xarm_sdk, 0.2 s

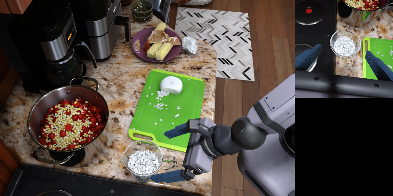R 252 346 168, 50 39 -77, 62 -79 0, 128. Camera -17 589 910, 49 -35 -80, -57 -82 0
arm.set_servo_cartesian([251.8, 345.8, 168.4, -179.8, -39.2, 37.9])
arm.set_gripper_position(850)

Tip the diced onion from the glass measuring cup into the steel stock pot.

arm.set_servo_cartesian([258.7, 347.6, 131.5, -180.4, -37.8, 35.3])
